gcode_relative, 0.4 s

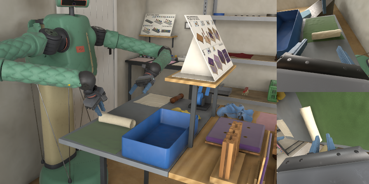R 573 -407 911, 2 50 -87, -3 -86 -50, 22. L 621 -113 946, -8 -86 -50, -94 24 -26, 100. Base. Camera 1311 -1423 1385, -44 85 -28, 88 47 2

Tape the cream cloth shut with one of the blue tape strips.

T2 G91 G1 X32.3 Y73.7 Z20.7 A3.1 B-10.1 C-7.5 S84.7
